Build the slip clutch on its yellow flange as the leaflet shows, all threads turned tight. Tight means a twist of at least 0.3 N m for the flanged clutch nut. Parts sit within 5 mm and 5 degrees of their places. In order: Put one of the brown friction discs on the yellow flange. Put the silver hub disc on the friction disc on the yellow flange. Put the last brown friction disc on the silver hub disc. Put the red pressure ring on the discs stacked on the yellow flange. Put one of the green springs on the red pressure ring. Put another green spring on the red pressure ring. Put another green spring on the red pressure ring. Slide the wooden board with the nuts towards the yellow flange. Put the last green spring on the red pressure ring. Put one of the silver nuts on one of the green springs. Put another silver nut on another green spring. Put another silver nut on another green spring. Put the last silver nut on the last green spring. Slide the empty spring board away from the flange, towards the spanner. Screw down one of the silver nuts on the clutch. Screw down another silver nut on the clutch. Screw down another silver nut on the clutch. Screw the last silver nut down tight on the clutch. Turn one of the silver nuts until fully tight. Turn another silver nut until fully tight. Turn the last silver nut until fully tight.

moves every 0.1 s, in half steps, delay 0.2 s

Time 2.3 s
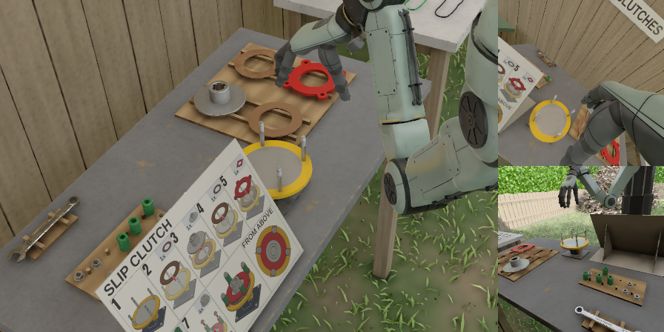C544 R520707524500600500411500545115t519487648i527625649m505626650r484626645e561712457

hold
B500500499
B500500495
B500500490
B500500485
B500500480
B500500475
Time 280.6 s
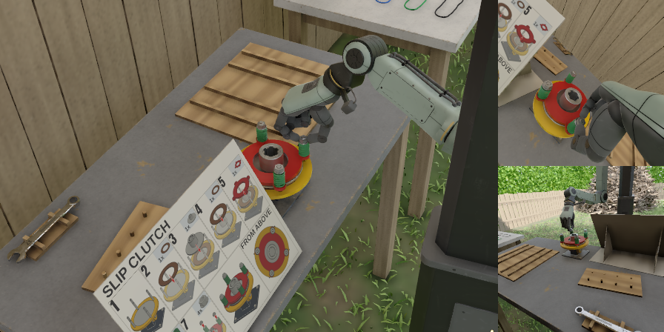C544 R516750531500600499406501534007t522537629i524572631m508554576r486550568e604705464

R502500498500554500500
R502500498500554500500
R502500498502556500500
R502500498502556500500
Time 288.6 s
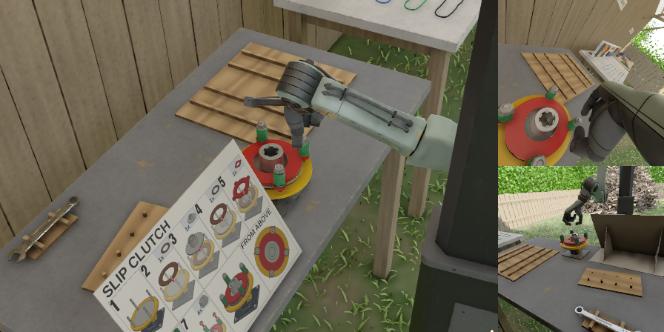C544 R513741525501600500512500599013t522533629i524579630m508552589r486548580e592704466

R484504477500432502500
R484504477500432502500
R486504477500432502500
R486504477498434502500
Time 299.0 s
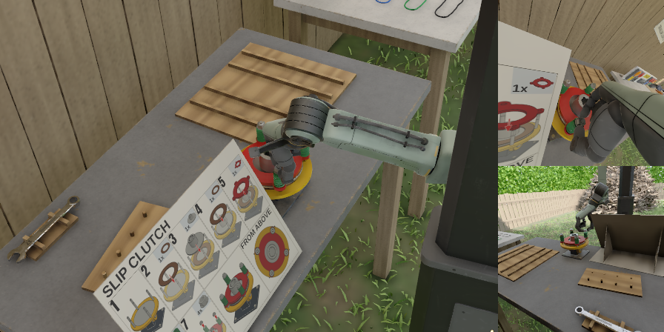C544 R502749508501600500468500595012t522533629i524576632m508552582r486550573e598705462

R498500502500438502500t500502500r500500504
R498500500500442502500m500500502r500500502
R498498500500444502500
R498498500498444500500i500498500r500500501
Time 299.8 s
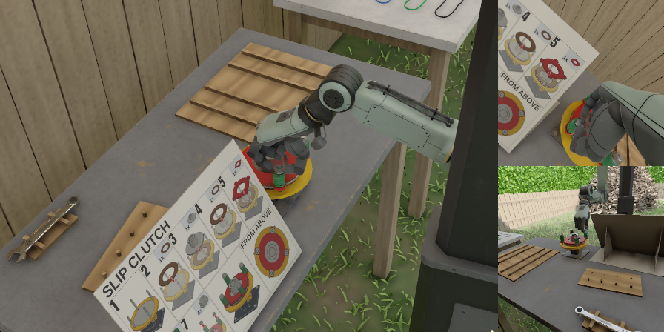C544 R502749508500600500406500533009t522536629i524575631m508552589r486549580e606705461

R498500500500440498500i500497500
R498500500500436498500t501504497i501494496m500500499r500500498
R498500500498436500500t501511495i502490493m500500496r500500496
R500500498498442500500t502515494i503487492
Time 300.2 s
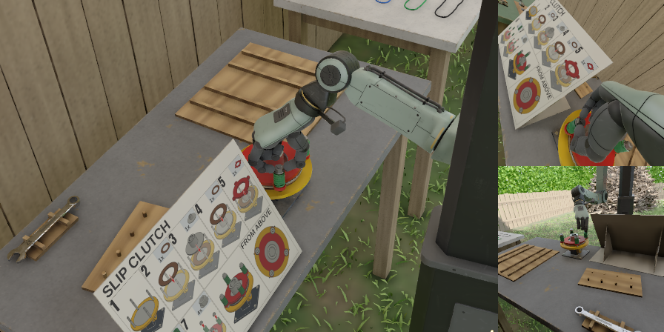C544 R501749508500600500401500488008t522535629i524572632m508552589r486549580e601705465

R500500498500456500500t501514494m500500496r500500496
R500500498500484498500t501515494i503485492m500500496r500500497
R500500500500514498500m500500496r500500497
R502500500500542500500m500500496r500501497
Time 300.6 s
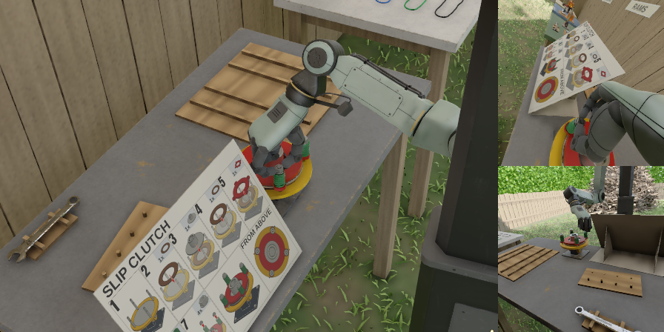C544 R501749507500600500412500452006t522537629i525572631m508552585r486549575e592703473

R502502502500562500500
R502502502500568500500m500500496r500501497
R502502502500564502500
R502502500500560502500t503515493m500501497r500501497
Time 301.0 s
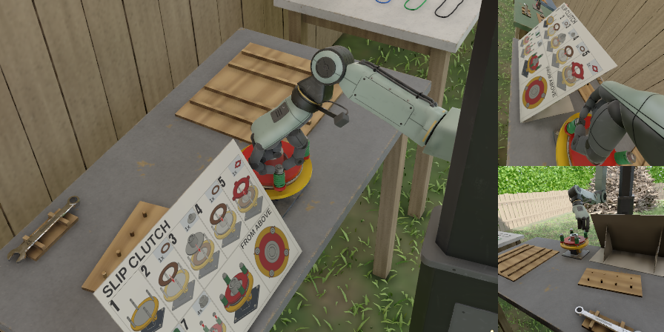C544 R501749508501600499401500486006t521537629i524572631m508552580r486550572e597704468

R502502500500558500500
R502502500500556500500
R502502500502556500500m500501499r500501499
R502502500502556500500
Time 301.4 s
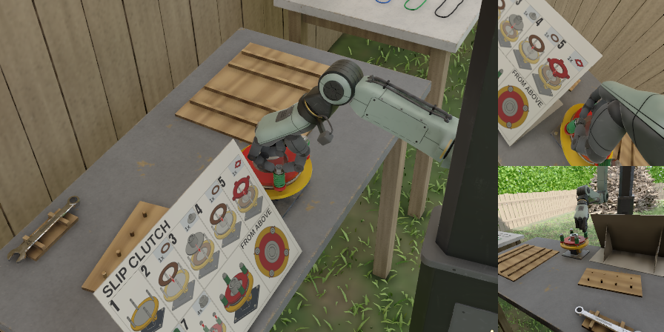C544 R501749508500600499405500531007t522537629i524572631m508553577r486551568e605705462

R502502500500556500500
R504502500500558500500
R502502498500558500500
R502502498500558500500
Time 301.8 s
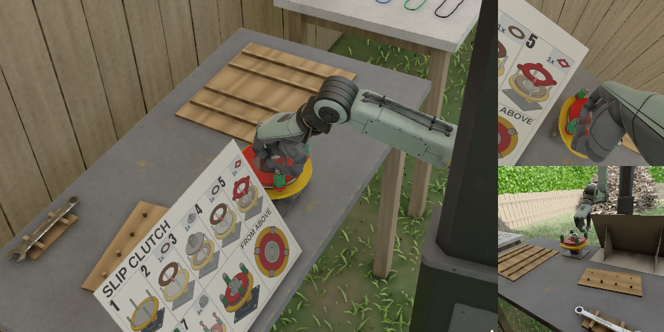C544 R502749508500600499426500568007t522537629i524572631m508554576r486552568e607705461

R502502498500560498500
R502502498500566498500
R502502498500572498500
R502502498500566498500t501508497i501492496
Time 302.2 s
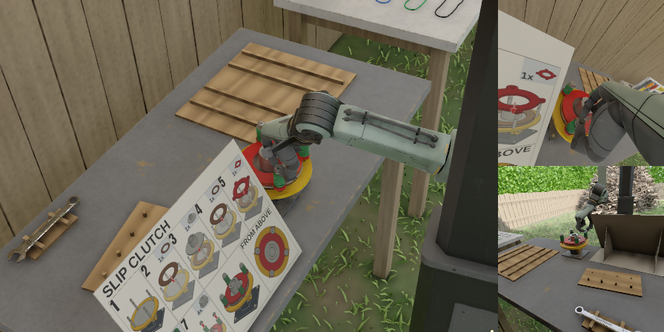C544 R502749508499600500465500594007t522537629i524572631m508554576r486552568e602705462

R502502498500554500500t500501500i500499500
R502500498500536500500t500499500i500501500
R502500498500516498500
Rt500498500i500502500
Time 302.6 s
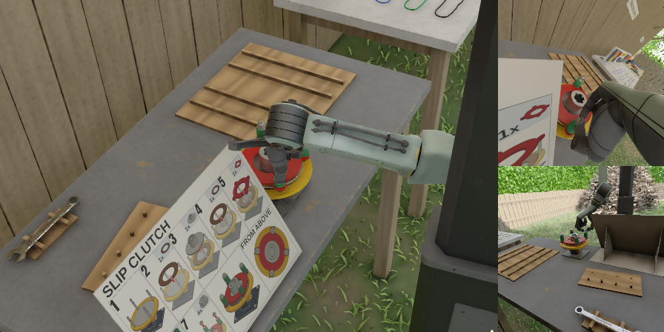C544 R502749507499600501510500600007t522537629i524572632m508554576r486552568e590704463

Rt500498500
Rt500496500i499504500
Rt500498500i499505499m500499504r500499503
Rt501500500m500499507r500499506
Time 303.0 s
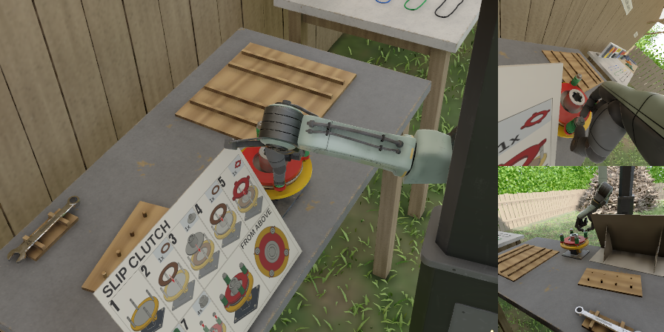C544 R503749507500600500514500599011t522534629i524574632m508554576r486552568e587703463

R498500502m500500507r500499506
Rt500502500m500500507r500499507
Rt500501500m499500506r500499505
Ri500499500m499499506r500498505
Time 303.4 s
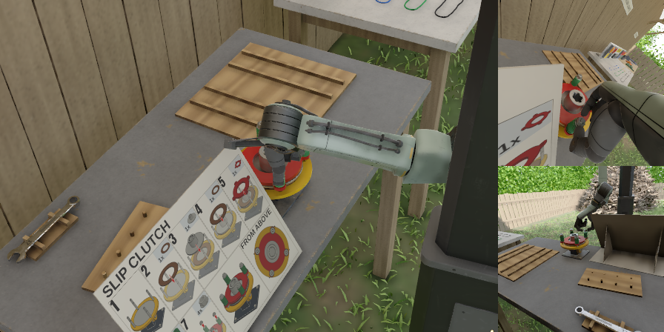C544 R503749507500600500514500599013t522534629i523579631m508553583r486550574e587703464

hold
Rm500500502
R500500500500492500500
R500500500500478500500
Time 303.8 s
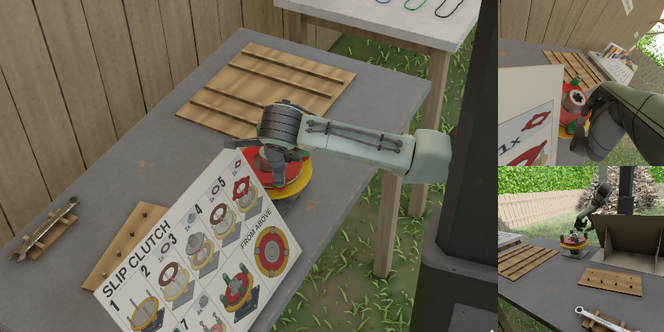C544 R502749507500600500514500599012t522534629i523578631m507552589r487548579e587703464

R500500500500454500500
R500500502500434500500
R500498502500428502500
R500498502500432502500
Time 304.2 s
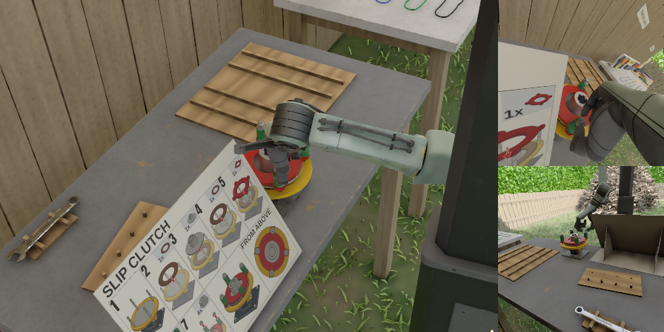C544 R502749507501600500488500599012t522534629i523578631m508552589r487548579e592704463

R498500502500436502500
R496500500500438502500t500501500i500498500
R498500500500440502500t500504500i501495500
R500500502500444500500i501495500
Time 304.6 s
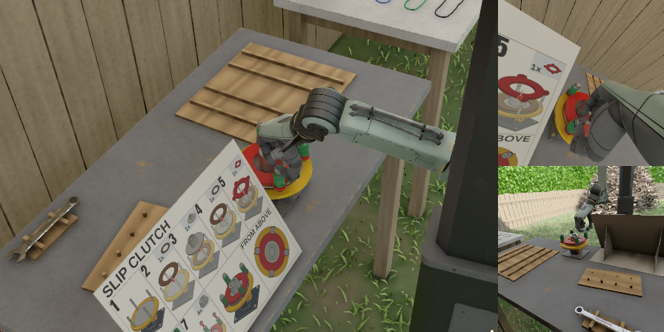C544 R502749508500600500440500580012t522534629i523578631m508552589r487548579e604705462

R498500502498446502500t500504500i501495500
R498500500498446502500t500498500i501495500
R498500502500446500500t500498499i500495500
R496500502500444500500t500503498i500496498m500500499
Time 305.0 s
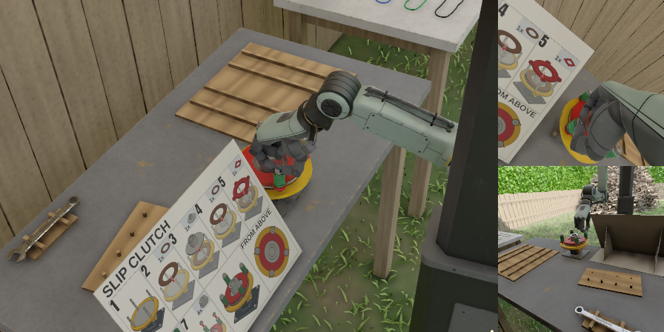C544 R502749508500600500412500548007t523537629i524573631m508553590r487548579e607705461

R498500500498444500500t500510496i501492495m500500496r500500497
R500500498498448500500t501515494i502488492r500500496
R498500498500452500500i503487492m500500496
R498500498500472500500t501516493i503485492m500500496r500500497
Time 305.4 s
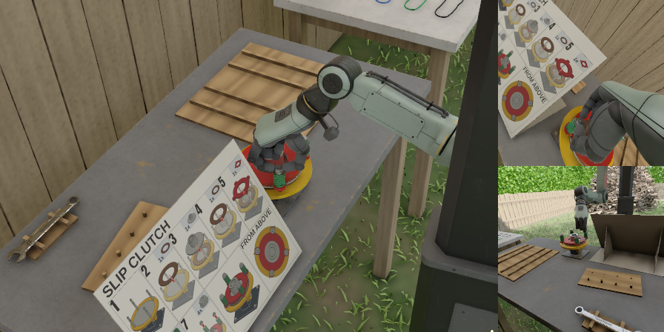C544 R501749508500600500400500507007t523536629i524571631m508553587r487548578e603705463

R500500500500502500500m500500496r500500497
R502500500500528500500m500500496r500500497
R502502500500546500500m500500496r500501497
R502502500500556500500t502514493i503486492r500501497
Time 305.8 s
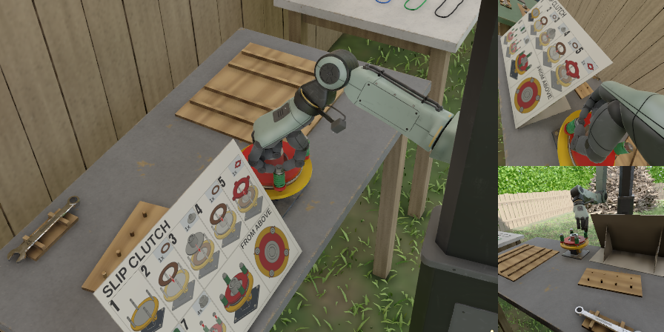C544 R501749508500600500400500495007t522536629i524571631m508553582r487548574e600705466

R502502502500558500500t503516492i503485491m500500497r500501497
R502502500500556500500m500501497r500501497
R502502500500556500500
R502502500502556500500m500501498r500501498
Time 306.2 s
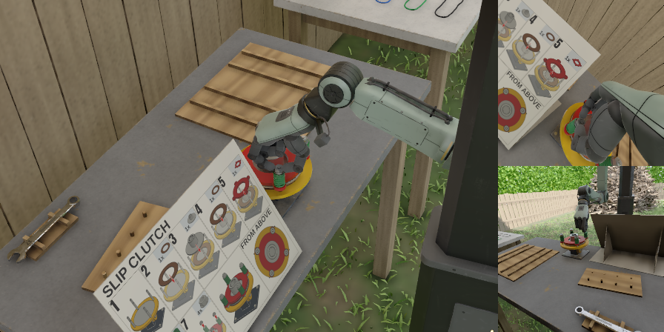C544 R501749508500600499407500536007t522537629i524571631m508553578r487549570e605705462

R502502498502556500500
R502502498500558500500
R502502498500558500500
R502502498500560500500
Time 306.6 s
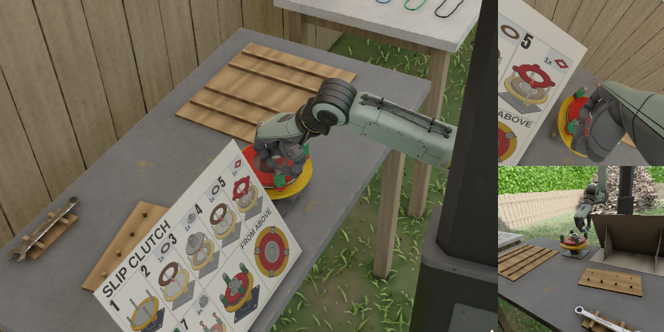C544 R502749508500600500430500572007t522537629i524571631m508554576r486551568e607705461

R502502498500564498500
R502502498500570498500
R502502496500570498500t501512495i502489494r500501500
R500502496500562498500t501504498i501496498
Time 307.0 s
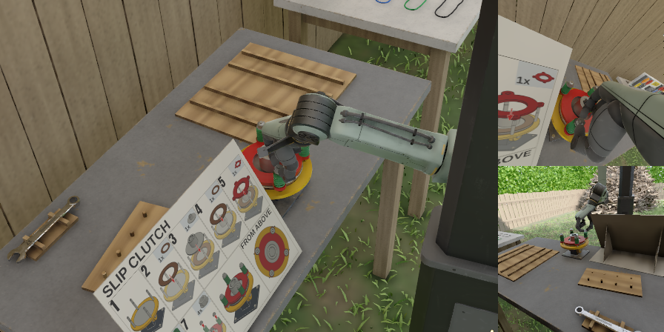C544 R502749508499600500471500596007t522537629i524571631m508554576r486551568e600705462

R500500498500546498500t500499500i500501500r500499500
R500500498500518498500r500499500
R498502500500488500500t501498500
R500502500500456500500i500501500
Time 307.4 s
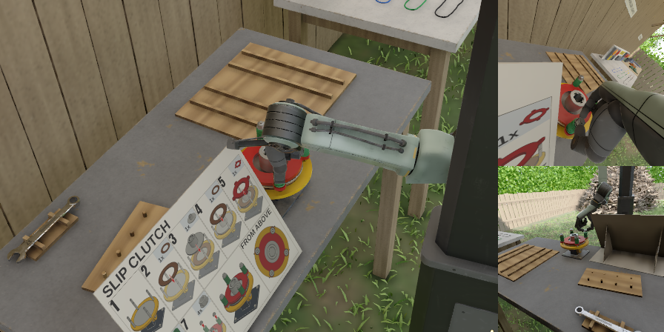C544 R502749507499600500511500599008t522536629i524572631m508554576r486551568e589703463

R502500502500434500500t500496500i499503500
R500498502500428500500i499505500m500500501r500500501
R500498502500432500500t500499500m500499503r500499502
R498500502500436502500t500502500i500503499m500499507r500499506
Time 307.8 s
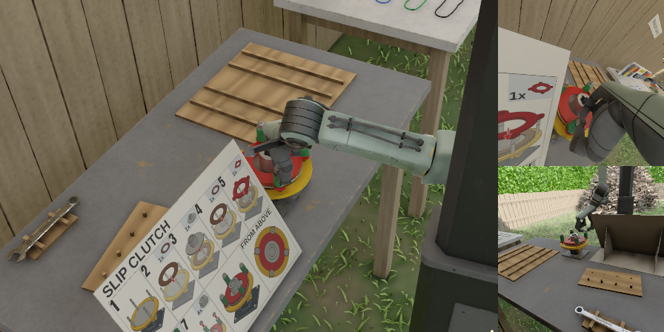C544 R502750507500600500474500597012t522533629i524574631m508554576r486550568e596704463

R496500502500438502500m500500507r500498507
R498498500500440502500m500500507r500499507
R500500500500442502500m500500506r500500506
R498500502500444502500m500499505r500500504
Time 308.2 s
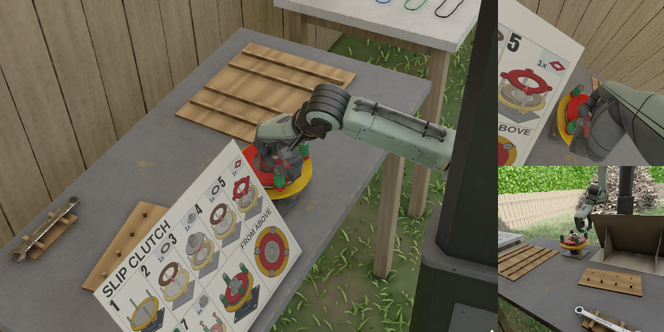C544 R502749508501600500432500573013t522534629i523578631m508553583r487549574e605705461

R498498500500446502500t500503500i500497500m500500504r500500503
R498498500500446500500t500505500i500495500m500500502
R498500500500446500500
R498500500498446500500t500499500i501495500
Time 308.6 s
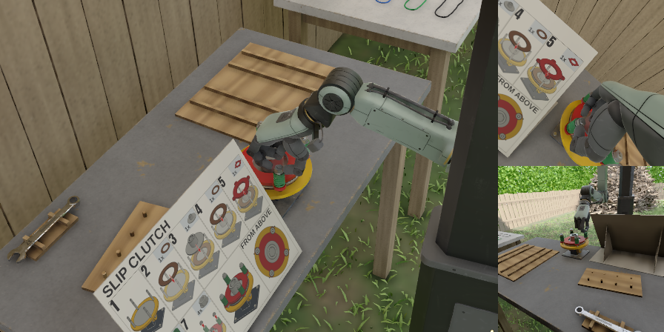C544 R501749508500600500407500538010t522535629i523577631m508553589r487548579e607705461

R498500500498442500500t500498499i501495500
R496500500500436500500i501495500
R498502500500434498500t500503499i500498499
R500502500500440498500t501509497i501494496m500500497r500500497
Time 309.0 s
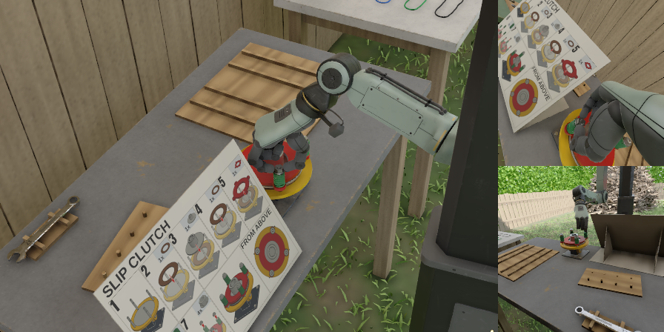C544 R501749508499600500400499495008t522535629i524572631m508553589r487548580e602705465

R500500498498448500500t501515494i502489493m500500496r500500496
R500500498498468500500t501515493i502487492
R500500500500498498500t501516493i503485492m500500496r500500497
R502500500500528498500m500500496r500500497
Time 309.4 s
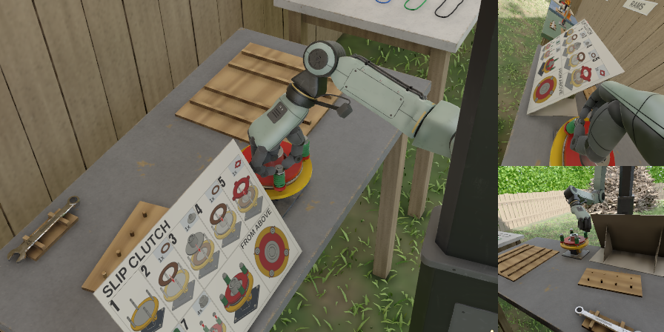C544 R500749508499600500411499454007t523536629i524571631m508553586r487548576e593703472

R502500500500554500500t500512495i502489494r500500497
R502500500500568500500t501510496i502490495m500500496r500501497
R502500500500568500500t501511495i501489494m500500496r500501497
R502500500500562500500t502513494i503488493r500501497
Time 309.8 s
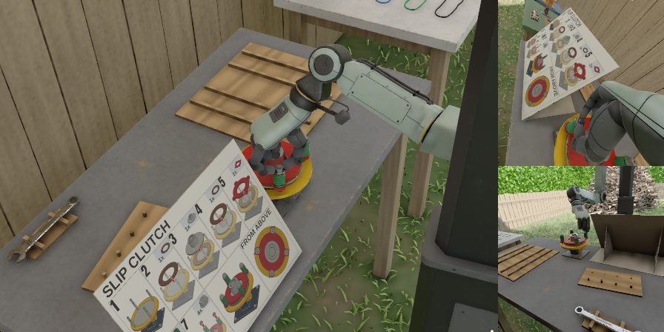C544 R501749508500600500402500479007t522537629i524571631m508553582r487548573e596704469

R502500500502558500500t502514493i502486492m500500497r500501497
R502500500502558502500t502516493i503485492m500501497r500501497
R502500498500558502500r500501498
R502500498500556500500r500502499
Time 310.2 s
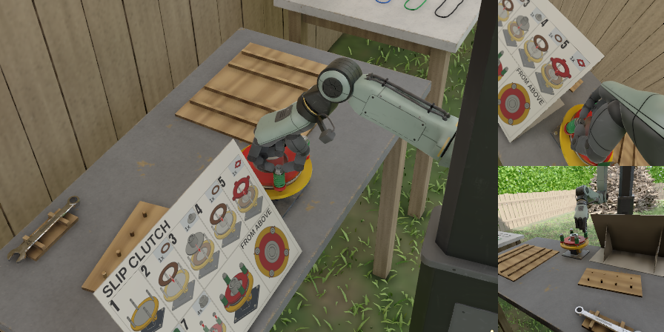C544 R501749508500600500403501525007t522537629i524571631m508553577r487550569e604705463

R502502498502556500500
R502502498502556500500
R502502498500558500500
R500502498500558500500
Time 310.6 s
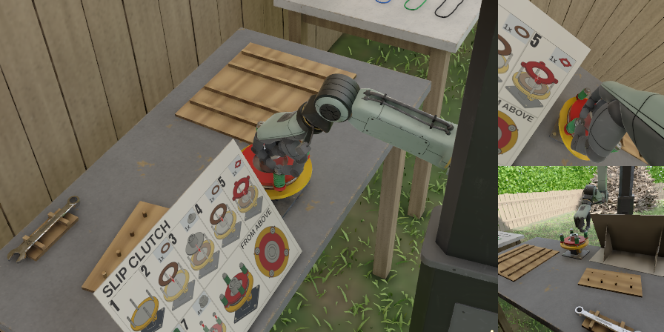C544 R502749508500600500423500564007t522537629i524572631m508554576r487552568e607705461

R500502498500560500500
R500502498500564498500
R500502498500570498500
R500502496500572498500t501512495i502488494
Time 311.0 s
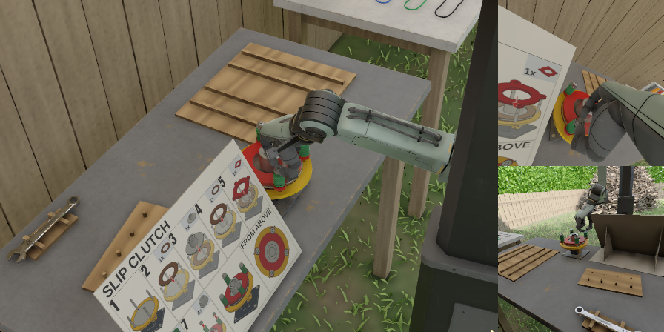C544 R502749508499600500459500591007t522537629i524572631m508554576r487552568e603705462

R500502496500562498500t501504498i501496498
R500500498500548498500t500499500i501500500
R500500498500528500500i500501500
Rt500499500
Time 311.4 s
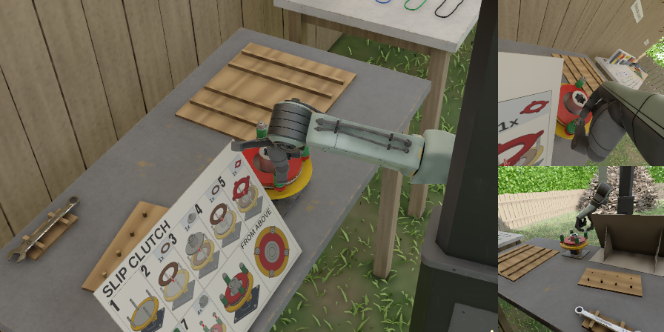C544 R503749507499600500506500600007t522537629i524572631m508554576r487552568e591704463

Rt500498500i499502500
R500500500t500496500i499504500
Rt500496500i499505500
Rt501498500i500505499m500499504r500498503
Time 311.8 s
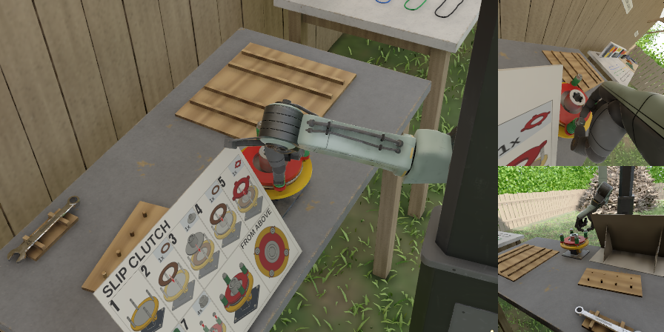C544 R502749507499600500514500599010t521535629i524574632m508554576r487552568e587703464

R500500500500494500500t501501500i500502499m500499507r500497507
R500500500500486500500m500500507r500497508
R500500502500468500500t500502500m500500507r500498508
R500500502500444500500m500500507
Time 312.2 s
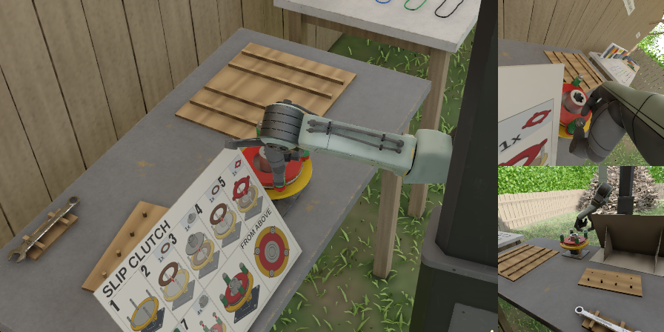C544 R502749507500600500511500599014t522533629i523579631m508553581r487549572e588703463

R500500502500428500500r500500503
R500500502500428500500
R500498502500436502500m500500502r500500501
R498500500500440502500m500500501
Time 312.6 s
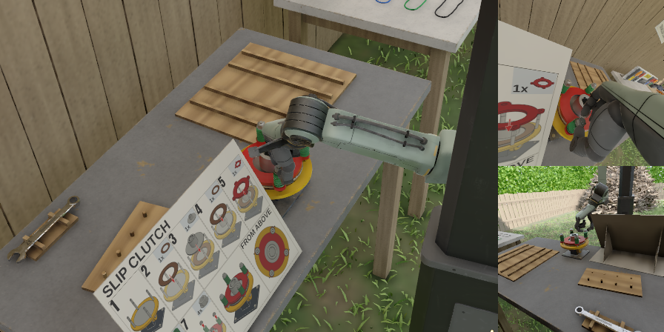C544 R502750508501600499467501595012t522534629i523578631m508553588r487548579e597705463

R498500500500440502500
R498500502500442502500t500503500i500496500
R498500500500444502500t500505500i500495500
R498498500500446502500i501495500
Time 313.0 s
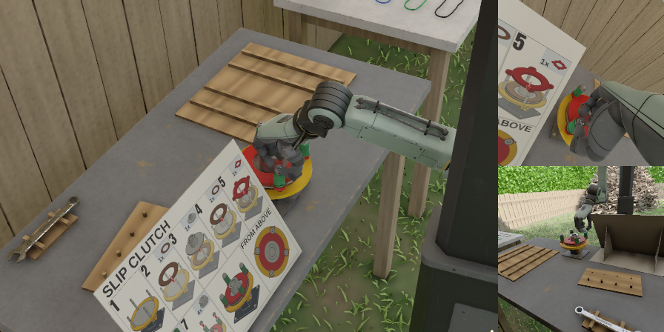C544 R502749508501600500428501570012t522534629i523578631m508553589r487548579e606705461

R498500502500446502500t500499499i501495500
R498500502500448500500i501495500
R496500500498452500500t500498499i500495500
R498500500498470500500t500502499i500497498
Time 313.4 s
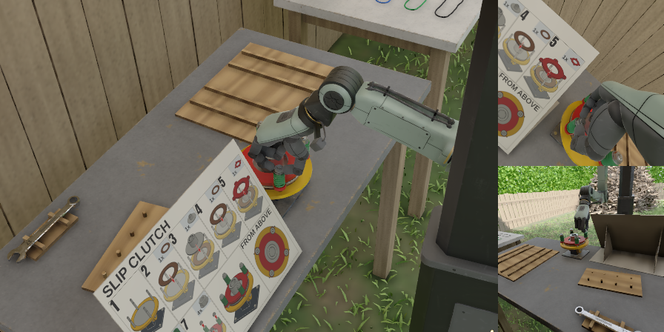C544 R501749508500600500406500534007t522536629i524572631m508553589r487548579e607705461

R502500500500498500500t501508497i501493496m500500497r500501497
R504500500500524500500t501513495i502489493m500500496r500500496
R504500500500544500500t502514494i503487492
R504502500500552500500t502514495i503485492m500500496r500500497
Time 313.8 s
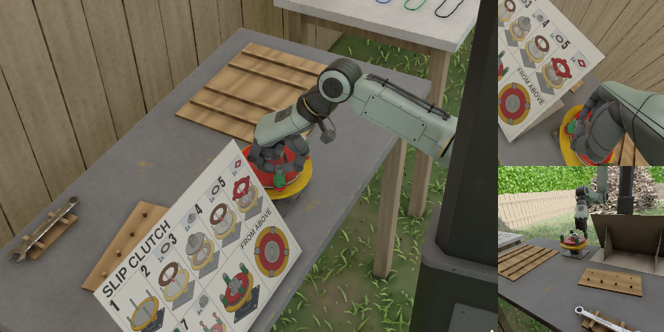C544 R501749508500600500402500521006t522537628i524571631m508553588r487549578e604705463

R504502500500556500500m500500496r500500497
R504502498500556500500m500500496r500500497
R504502498500556498500t502514494m500500496r500501497
R502502498500558498500m500500496r500501497
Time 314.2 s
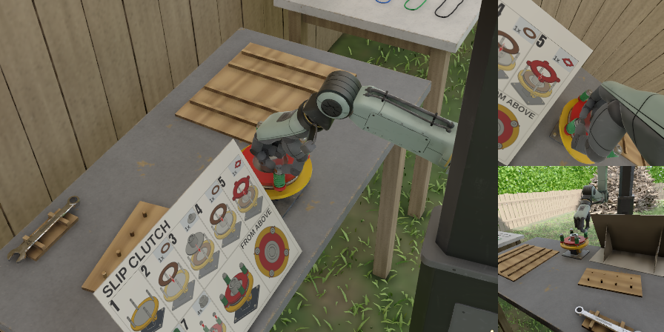C544 R501749508499600500418500558004t522538628i524571631m508553583r487549574e607705461

R502502498500558498500
R502502498500560500500m500500497r500501497
R502502496500566498500
R502502496500570498500m500501498r500501498
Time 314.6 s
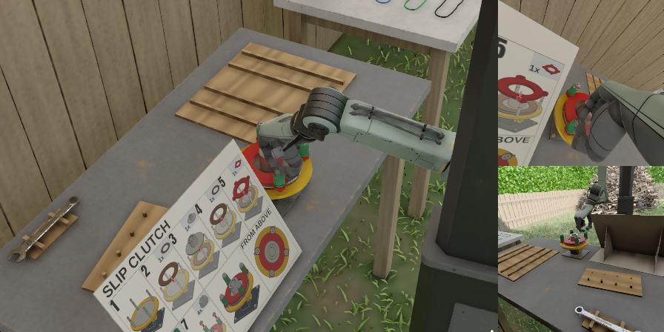C544 R502749508499600500451500587004t521538628i524571631m508553578r487550570e604705462

R502502496500568498500t502509496i502489494
R502502496500558498500t500502499i500497499m500500501r500500501
R500502496500540498500t500499500i500501500
R500502498500510498500
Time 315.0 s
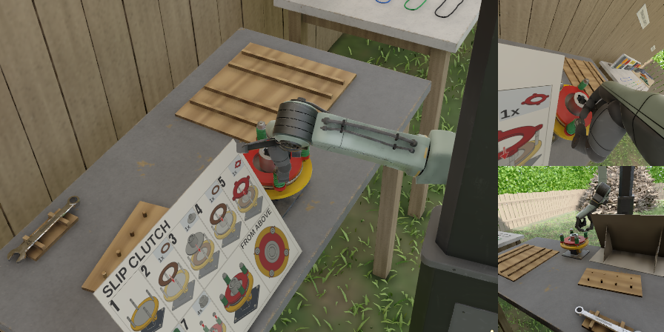C544 R502749508499600500499500600005t521538628i524571631m508554576r487551568e593704463

R500502500498480498500t501499500i500501500
R500502502498452498500t501498500i500501500
R500500502500432500500t500495501i499504500
R500500502500428502500t500493501i499507499m500499504r500499504
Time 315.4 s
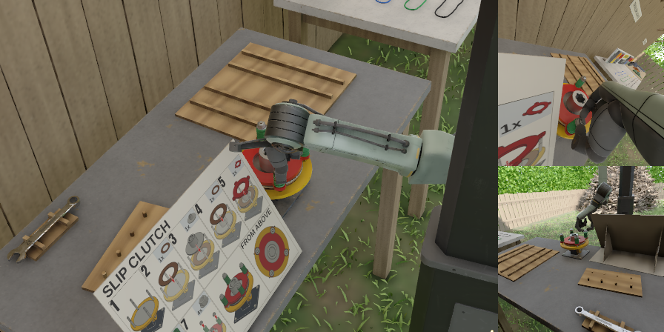C544 R502749507500600500499500600006t521537628i524572632m508553578r487550569e590704463

R498500502500434502500t500497500i499505499m500500507r500499506
R498500502500438502500t501501500m500500507r500498508
R498498500500440502500t501503500m500500507r500499506
R498498500500442502500m500500505
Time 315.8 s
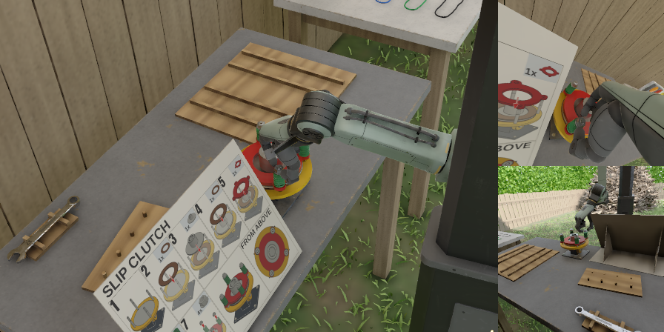C544 R502750508500600500449500586015t521532629i523578631m508552583r487549574e602705462

R498500502500444502500m500500504r500500502
R498500502500444502500
R498500500500446500500t500502500i501496500r500500501
R498500500500446500500t500504500i501495500
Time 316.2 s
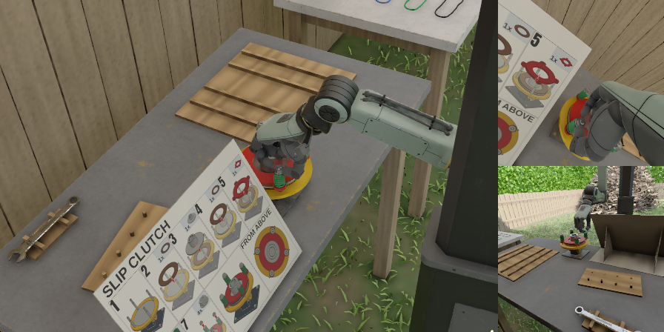C544 R501750508500600500417500556012t522534629i523578631m508552589r487548579e607705461

R498500500500444500500t500504500i501495500
R498500500498444500500t500503500i501495500
R498500500498442500500t500498500i501495500
R496500500500438500500i500495500
